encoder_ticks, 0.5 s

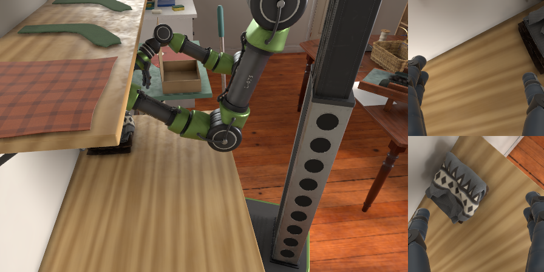R joints -14 12 106 36 -69 124, 614 -20 212, 38 15 -91, -35 -89 -29, 126, tips 0 -75 146, 12 74 147, -12 74 147. L joints 15 9 112 33 -106 69, 583 301 202, 49 19 -85, -10 -96 -28, 126, tips 0 75 145, 12 -74 146, -12 -74 147. Torso joints 709. Base. Camera 46 928 784, 22 -76 -61, -96 -27 -1
1891,2182,3252,2453,1258,3458,126,0,-75,146,12,74,147,-12,74,147,2215,2156,3320,2429,844,2837,126,0,75,145,12,-74,146,-12,-74,147,709,0,0,2048

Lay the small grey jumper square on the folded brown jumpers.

done
